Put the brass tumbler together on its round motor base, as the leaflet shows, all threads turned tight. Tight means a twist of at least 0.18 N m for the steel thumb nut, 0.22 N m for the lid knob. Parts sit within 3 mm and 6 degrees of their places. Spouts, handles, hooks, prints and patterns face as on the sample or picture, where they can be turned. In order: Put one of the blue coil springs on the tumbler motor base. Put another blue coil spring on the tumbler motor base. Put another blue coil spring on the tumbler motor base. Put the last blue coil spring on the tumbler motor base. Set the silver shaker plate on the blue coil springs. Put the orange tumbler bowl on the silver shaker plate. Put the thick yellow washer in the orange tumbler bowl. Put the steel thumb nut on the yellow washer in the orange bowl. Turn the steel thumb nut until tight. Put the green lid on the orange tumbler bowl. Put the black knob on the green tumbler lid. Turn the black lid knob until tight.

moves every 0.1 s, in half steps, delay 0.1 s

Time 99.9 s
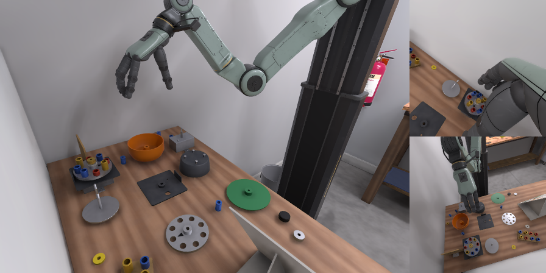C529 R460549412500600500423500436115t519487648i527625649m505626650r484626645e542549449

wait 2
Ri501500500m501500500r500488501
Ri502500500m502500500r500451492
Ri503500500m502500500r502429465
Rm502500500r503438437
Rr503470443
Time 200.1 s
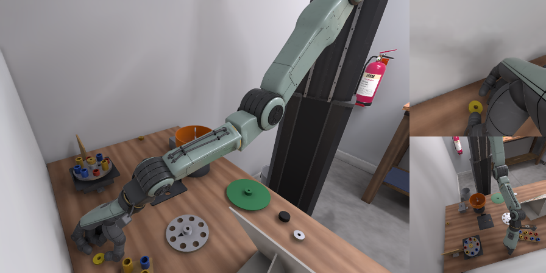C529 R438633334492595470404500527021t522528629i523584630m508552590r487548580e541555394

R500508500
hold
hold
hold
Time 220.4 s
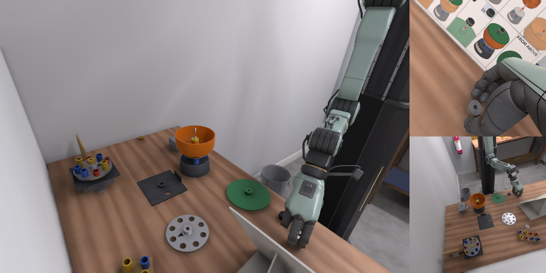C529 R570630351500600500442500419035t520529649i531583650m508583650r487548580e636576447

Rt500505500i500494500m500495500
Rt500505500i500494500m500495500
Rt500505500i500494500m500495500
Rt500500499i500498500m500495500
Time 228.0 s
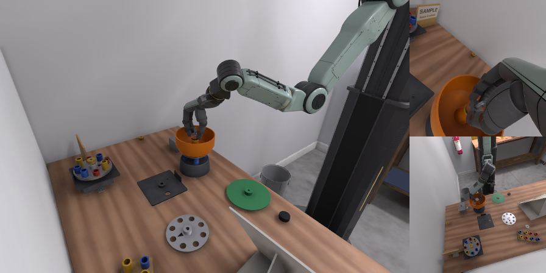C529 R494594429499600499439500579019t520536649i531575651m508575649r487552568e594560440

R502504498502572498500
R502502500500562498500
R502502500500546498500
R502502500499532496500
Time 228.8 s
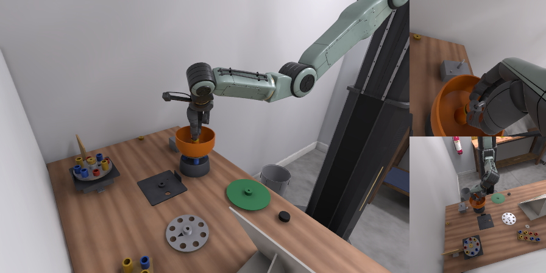C529 R494594429499600501505500600019t520536649i531575651m508575649r487552568e577543431

R502504500500498498500t501514497i499492498m500494498
Rt500499500i500501500m501500500
R502504498498494498500m500501500
R502506498498484498500m500501500
R500506498500470500500t500500499i499500500m500501500
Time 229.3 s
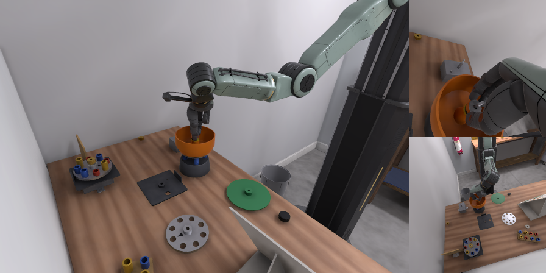C529 R495595429500600500503500600023t520534649i531577651m508576650r487552568e577544432

R500504498500450500500t500499500i500501500m500502500
R500502500500434500500t500495500i500505499m500506500r500499502
R502500500500424502500t499493500i500508499m500509500r500498506
R500498502500420502500t499495500i499506499
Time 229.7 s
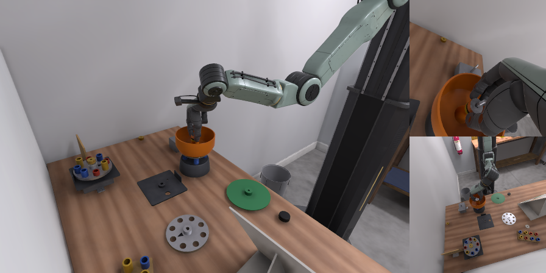C529 R495596429501600500468500595027t520533649i531579651m508579650r487552568e586553435

R500500502500420500500t499499500i500502500m500502500r500499506
R500500502498422500500m500498500r500499506
R500500502498426500500i500498500r500499505
R498500502498428502500r500499504
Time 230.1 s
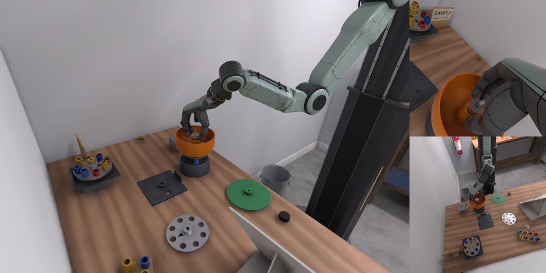C529 R495595429501600500415501553036t519529649i531584650m508584650r487549577e600565445

R498500502498428502500r500499502
R500500502498430500500
R500500500498432500500
R498498500498434500500
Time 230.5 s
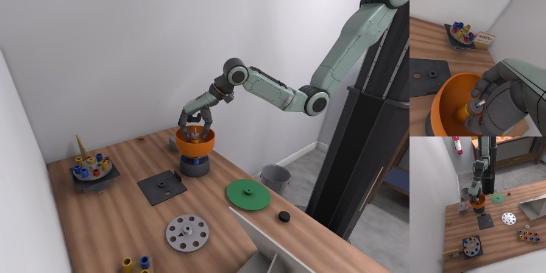C529 R495596429501600501400501508035t519529649i530583650m508583650r487548580e604567451

R498500502498434500500
R496500501498432500500
R496498501498432500500
R498500502500430498500
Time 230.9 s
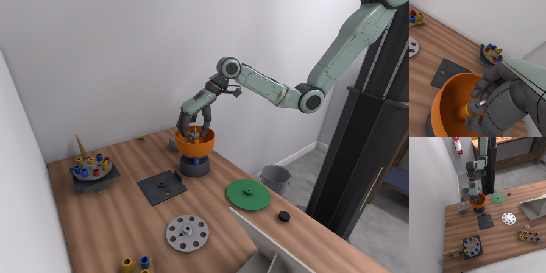C529 R495596429500600501410500457035t519529649i530583650m508583650r487548580e601566456

R498500502500428498500
R498500500498426498500
R498498500498424498500
R498498500500422498500
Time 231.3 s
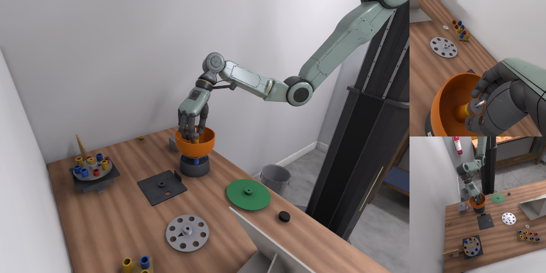C529 R494596429500600501446500416035t519529649i530583650m508583650r487548580e590560460

R500498498500422498500
R500498500500428498500
R500498500500434498500
R500498498500438500500
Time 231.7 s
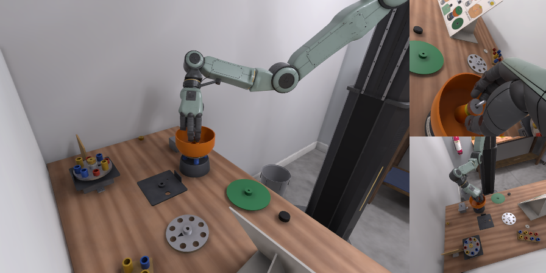C529 R494596429500600500508500400035t519529649i530583650m508583650r487548580e570543460

R498498498500444500500
R500498500500456500500
R500498500500468500500
R502500500500482500500
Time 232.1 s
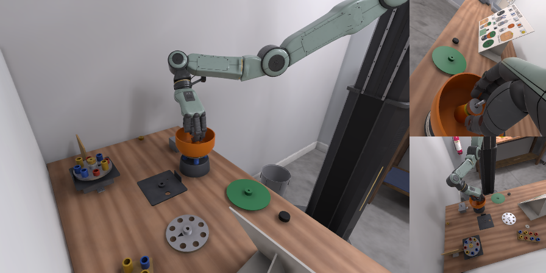C529 R494596429500600500545500411035t519529649i530583650m508583650r487548580e560530458

R500498500
hold
hold
Rt500501500i500499500
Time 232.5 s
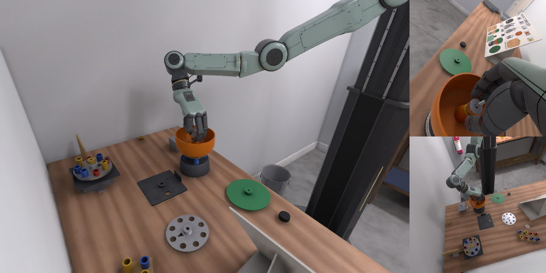C529 R494595429500600500549500413035t519529649i530583650m508583650r487548580e560528458

Rt500504500i500495500m500496500
R500500500500502500500t500505500i500495500m500495500
Rt500505500i500495500m500495500
R500500500500502500500t500505500i500494500m500495500
R500500500500504500500t500501500i500494500m500495500
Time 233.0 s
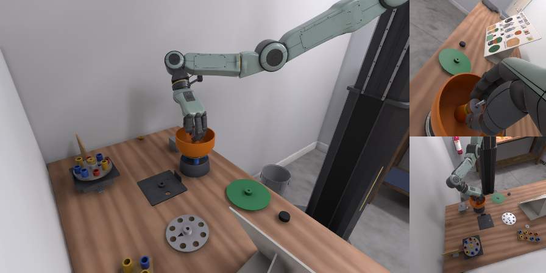C529 R494595429500600500549500413026t519533649i531578650m508579650r487548580e560529458

R500500500500514500500t500499500i500499500m500495500
R500500500500528500500t500502499i500497499m500499500
R500502502500542500500t501515496i499492497m500496497r500500498
R500500502500552500500t503528491i498486495m500491495r500500496
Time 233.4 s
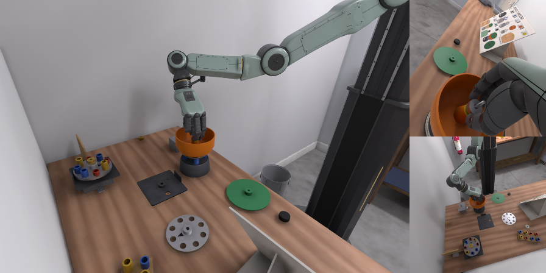C529 R494595429500600500538500408024t519533649i531576651m508575650r487548580e563534459

R500500502500556500500t504535487i497483494m499486493
R500500502500564500500t505533488i497483494r500500496
R500500500500570500500t505532488r500500497
R502500500500574500500r500500497
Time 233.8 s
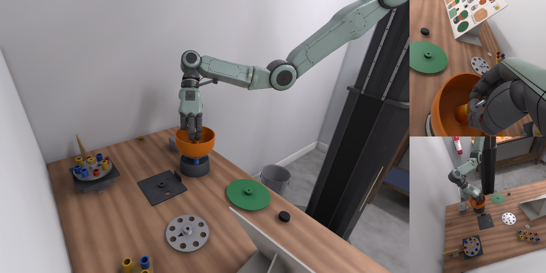C529 R494596429500600500488500401019t518537648i531575650m507575649r487548575e579552461

R502500500500578500500r500501497
R502500500500578502500
R502500500500576502500r500501497
R502500500500574500500
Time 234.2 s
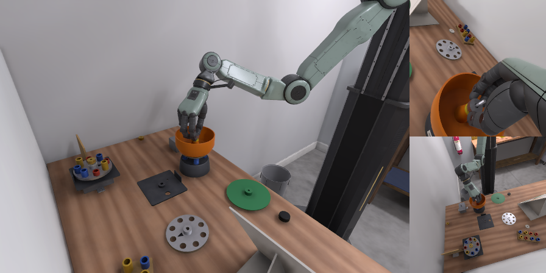C529 R494596430500600500440500420019t518537648i531575650m507575649r487549572e591561460

R500500500500570500500i497482494r500501497
R500500500502570500500
R500500500502570500500
R500500498502568500500t506531488r500502499
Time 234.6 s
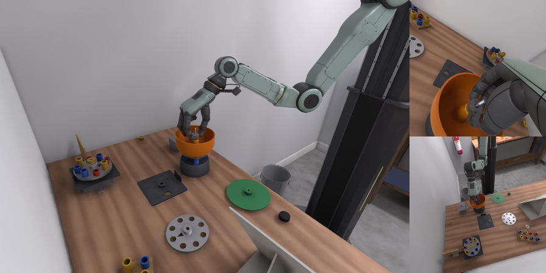C529 R494596430501600500407500464019t518537648i532575650m507574649r487550569e601566456

R500500498502568500500
R500500498500568500500
R500500498500570500500
R500500498502572500500
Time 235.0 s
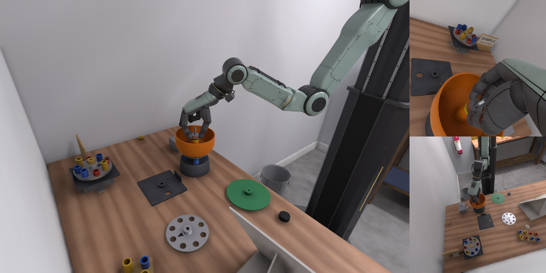C529 R495596430500600499401500516019t519537648i532575650m507574649r487552568e603567450

R500500498502572500500
R500500498502574498500
R500500498502578498500
R500500498502580498500
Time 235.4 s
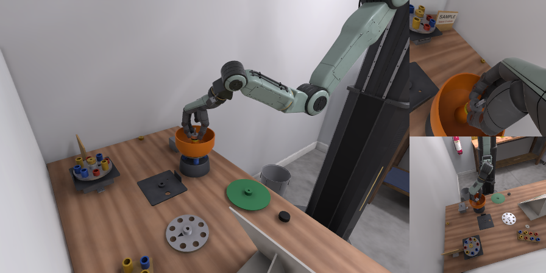C529 R495596429499600499425500566018t519537648i532575650m507574649r487552568e598563443

R498500498502582498500
R498500498500576498500
R500500500500564498500
R500500500499548496500
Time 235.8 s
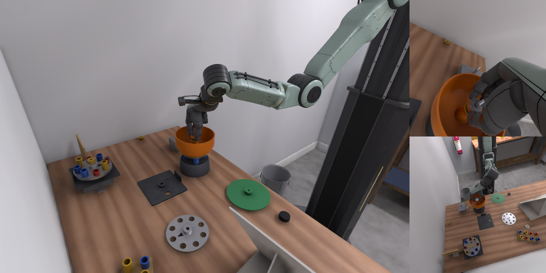C529 R495596429499600500476500597018t519537648i532575650m507574649r487552568e585552434

R500500500499534496500
R500500500499520496500i496481493m500488495
R500500502500508498500
Rt505528490i496482494m500489496
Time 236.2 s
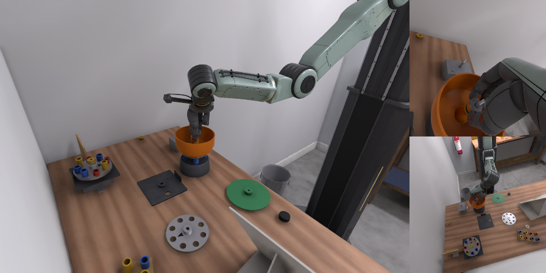C529 R494596429500600500504500600018t519537648i532575650m507574649r487552568e577543432

Rt505522493i496485495m501492497r499500499
R500500500t505525492i496484495m501491497
Rt502514496i498491497m500495498
Rt499502500i501499500m499499500r501500501
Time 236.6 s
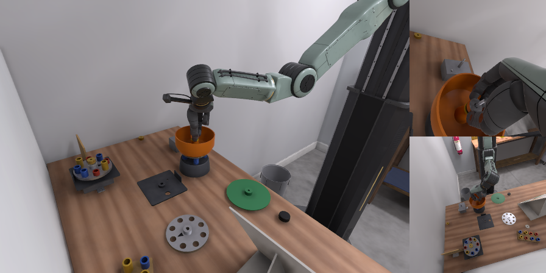C529 R495596429500600500504500600019t520536648i531576650m508574649r486552567e577543432

Rt499500500i501500500m499500500r501500501
R500500500500498498500i500501500m500501500
R500500500500492500500t500500499
R500500500500480500500i500501499m500501499
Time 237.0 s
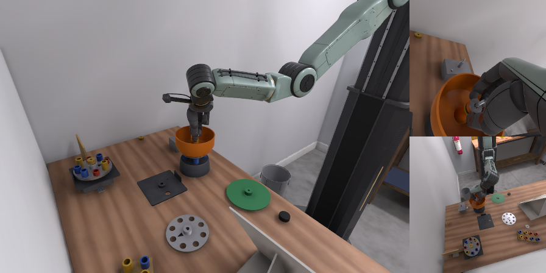C529 R494595429500600500503500600023t519534649i532577651m507575650r487552568e577543432

R500500500500462500500t500496499i500504499m500504499
R500500500500442500500t500494500i500507500m500508500r500498505
R502500502500430500500i499505500m501509500r500497508
R502500502500424500500t500498501m501504501r500497508
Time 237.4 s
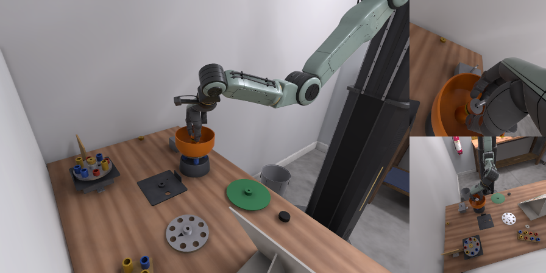C529 R494596429501600500468500595033t519530648i532582650m507581649r487551570e584551434

R500502502500422502500r500499506
R500502502498422502500r500499504
R500500502498422500500m500499500r500500503
R500500502500426500500
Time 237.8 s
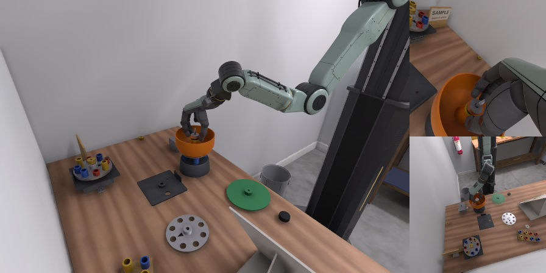C529 R495596429501600500416500554035t519529649i531583650m508583650r487548578e599564444

R500500502500430500500r500500501
R500502500498430500500
R498502500498430500500
R498502500498432500500
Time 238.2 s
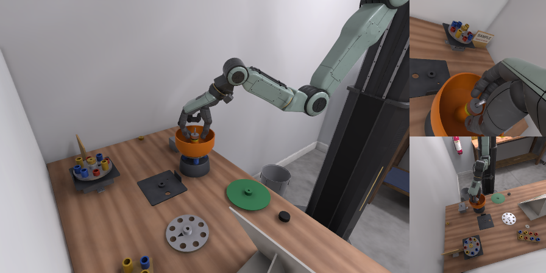C529 R495596429500600501400500509035t519529649i531583650m508583650r487549579e603567450

R498500500498434500500
R500500502498434498500
R498500500498432498500
R498500500498430498500
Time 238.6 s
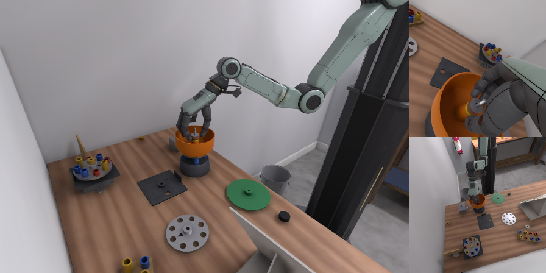C529 R494596430500600501412500453035t519529649i531583650m508583650r487548579e600566457

R498500500498430498500
R498500500498428498500
R498500500500424498500
R498500500500422498500
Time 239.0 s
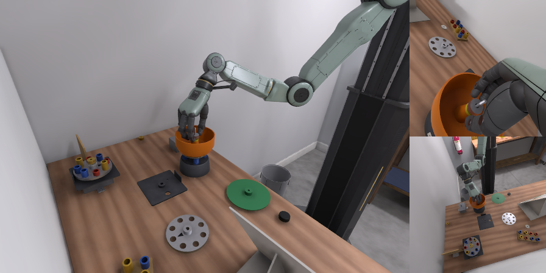C529 R494596430499600501444500417035t519529649i531583650m508583650r487548579e592561460

R500500500498420498500
R500498500498424498500
R500498500500432498500
R500498498502436498500
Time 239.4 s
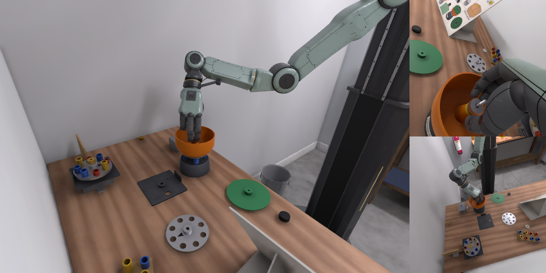C529 R494596430499600500500500400035t519529649i531583650m508583650r487548579e576549461

R500498498500440498500
R500498500500448500500
R500498500500462500500
R500498500500474500500
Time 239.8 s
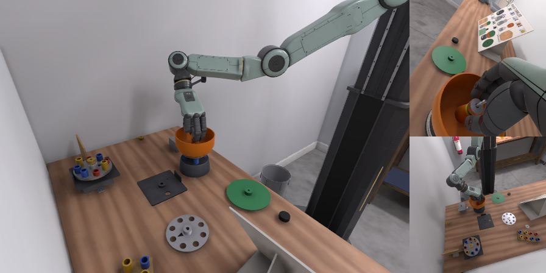C529 R494596429500600500542500409035t519529649i531583650m508583650r487548579e563534459

R500498500502486500500
hold
hold
hold
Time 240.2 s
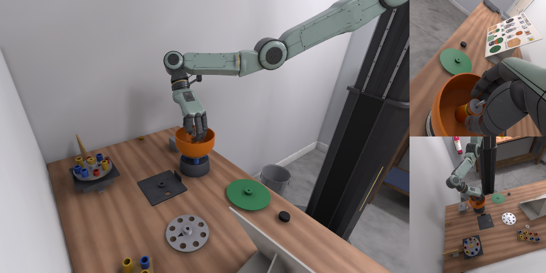C529 R494596429500600500550500413035t519529649i531583650m508583650r487548579e559527458

Rt500505500i500497500m500497500
R500500500500502500500t500506500i500496500m500495500
Rt500506500i500496500
Rt500505500i500495500m500495500
R500500500500502500500t500500499i500496500m500495500
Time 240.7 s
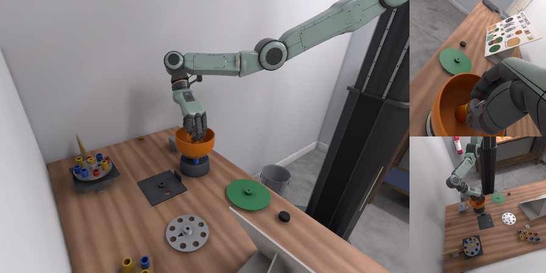C529 R494596429500600500549500413026t519534649i531579650m508579650r487548579e559528458

R500500500500504500500i500495500m500495500
R500500500500516500500t501507498i499498499m500498499
R500500502500528500500t502521495i499493498m500494497r500500497
R500500502500542500500t503532490i498488496m499489495r500500496
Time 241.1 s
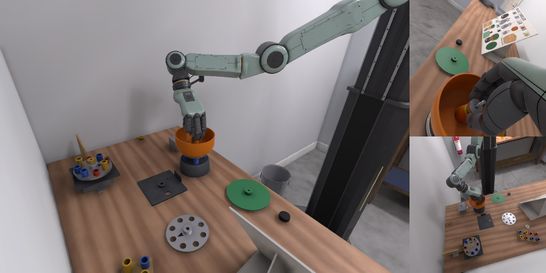C529 R494596429500600500541500409022t519534648i531576650m508576650r487548579e561530458

R500500502498552500500t504533488i498485495m499486494
R502500500498556500500i497484495m499485493r500500497
R502500498500562502500m500484493r500500497
R502500498500570502500r500500497
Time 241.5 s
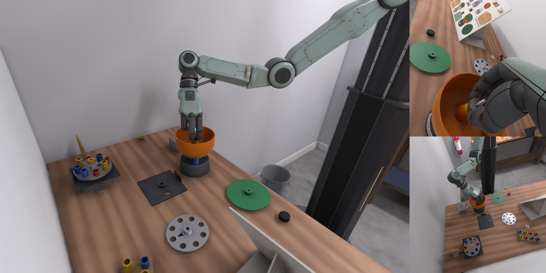C529 R494596430501600500502500400019t520538648i531577650m508576649r487549575e572544461

R500500500500576500500r500500497
R500500500500578500500r500501497
R500500500500578500500
R502500500500576500500r500501497
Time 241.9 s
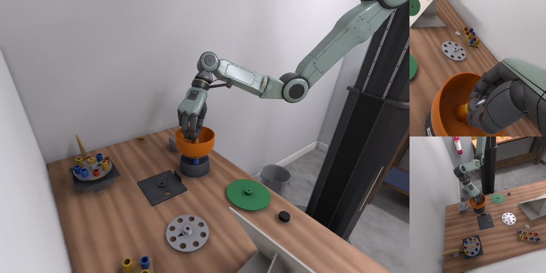C529 R494596430501600500446500416019t520538648i531577650m509576649r487549571e587558461

R502500500500572502500
R500500500500570502500
R500500500502570500500t503531488r499502499
R500500498502570500500
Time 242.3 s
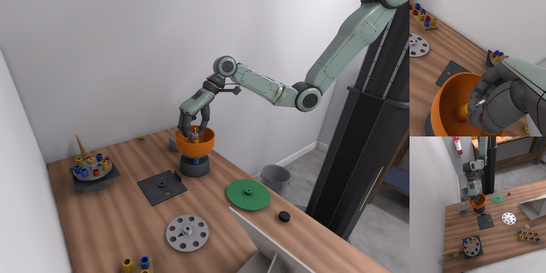C529 R494596430500600500407500464019t520538648i531577650m509576649r487550568e601567456

R500500498500568500500
R500500500500568500500
R500500500502568500500
R500500498502570500500
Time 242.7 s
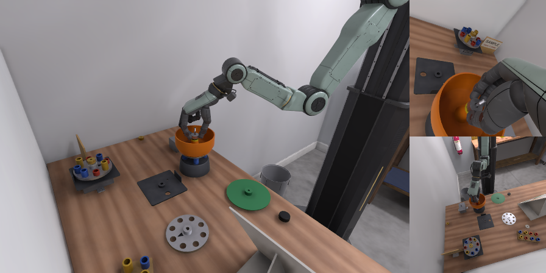C529 R495596430500600499401500516019t520538648i531577650m509576649r486552568e603567450

R500500498502572500500
R500500500502572500500
R498502500500576500500
R498502500500578498500
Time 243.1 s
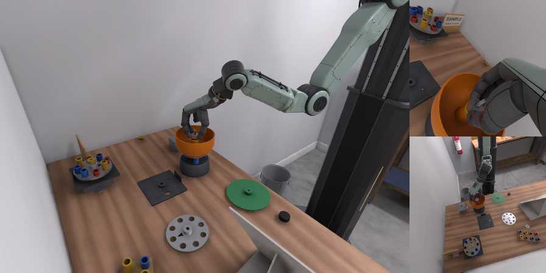C529 R495596429500600500420500560019t520538648i531577650m509576649r486552568e600564445

R500500500502580498500
R498502500502580498500
R498500500502574498500
R500500500500564498500
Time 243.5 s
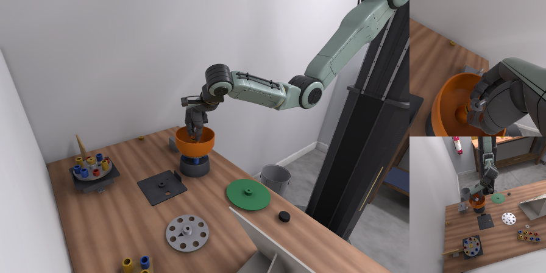C529 R494596429500600500475500597019t520538648i531577650m509576649r486552568e584551434

R500500502500550498500
R500500502500534498500
R500500502500520500500
hold
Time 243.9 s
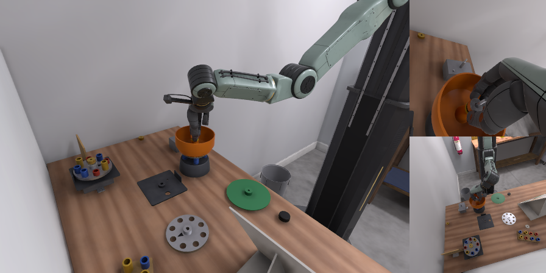C529 R494596429500600500503500600019t520538648i531577650m509576649r486552568e578544432

hold
Rt502524492i498488496m499489495
Rt500508498i499496499m500496499
R500500502500498498500t500499500i500501500m500501500
R500500502500494498500
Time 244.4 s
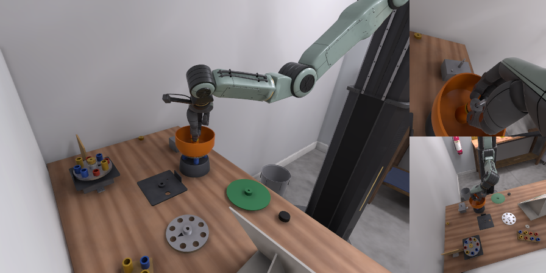C529 R494596429500600500504500600022t519536649i531577650m508576650r486552568e577543432

R500500502500484500500i500501500m500501500
R500502500500472500500t500500499i500501500m500501500
R500502500500452500500t500499500i500503500m500503500
R502500502500434500500t500494500i500506500m500507500r500499503
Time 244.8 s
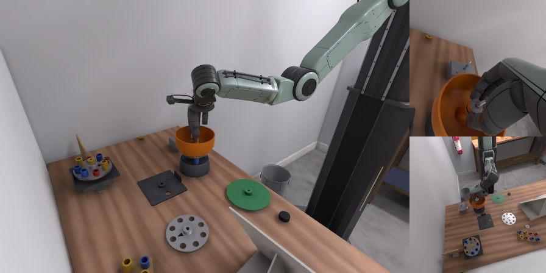C529 R494596429500600500481500598026t520534648i531579650m508578650r486552568e582550434

R502500502500424500500t500494500i500505500m500507500r500499506
R500500502498422500500i500502500m500504500r500499506
R500500502498422500500t500499500m499500500r500499506
R500500502500422502500m500498500r501499505
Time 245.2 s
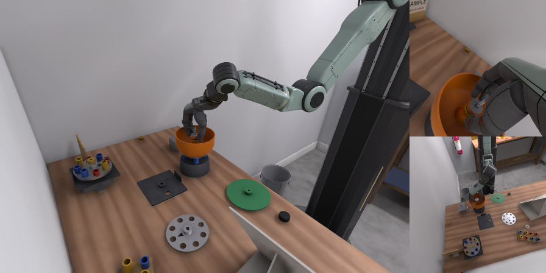C529 R494596429501600500435501576036t520528649i531583650m508584650r486550574e593559439

R500502500500424502500m500499500r501498505
R500500500498426500500
R498500500498430500500r500499502
R498500502498432500500
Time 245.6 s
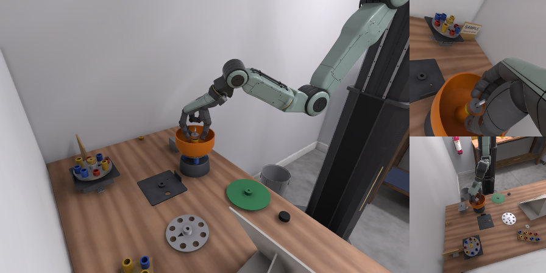C529 R494596430501600501404500528035t520529649i531583650m508583650r487548579e602566448

R500502502498432500500
R498500500498432500500
R498500500498434500500
R498500500498434500500
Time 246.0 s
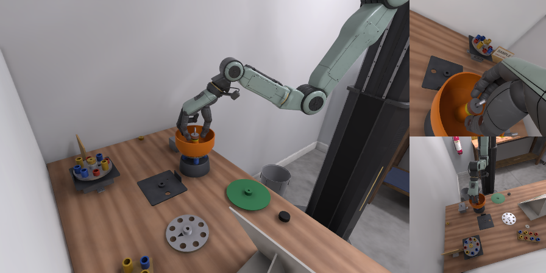C529 R494596430500600501403500476035t520529649i531583650m508583650r487548580e603567454

R498500500498432498500
R498500500498430498500
R498500500498428498500
R498500500500424498500
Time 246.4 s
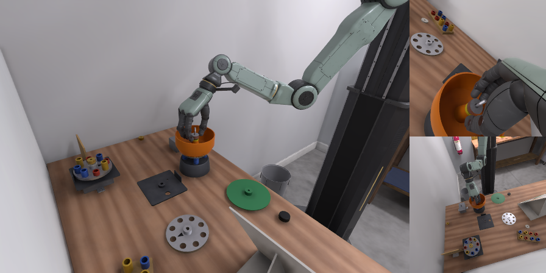C529 R494596430499600500434500425035t520529649i531583650m508583650r487548580e593562459

R498500500500422498500
R498498500498422498500
R500498500498422498500
R500498500500428498500
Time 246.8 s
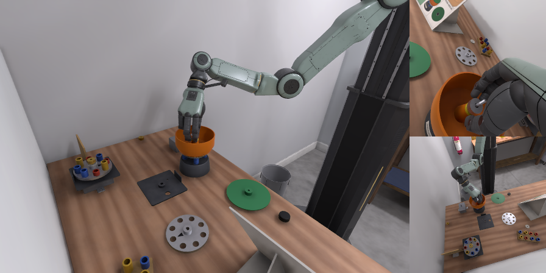C529 R494596430499600500481500402035t520529649i531583650m508583650r487548580e582554461

R500498500502434498500
R500498498500440498500
R498498498500446500500
R500498500500456500500
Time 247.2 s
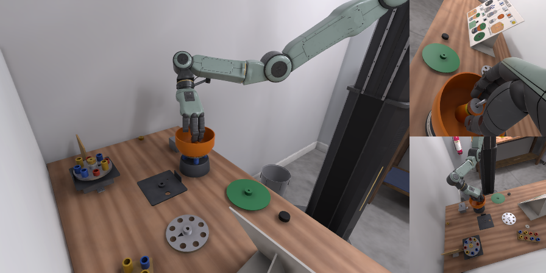C529 R494596430500600500530500405035t520529649i531583650m508583650r487548580e567539460

R502498500500468500500
R500500500500482500500
hold
R500498500
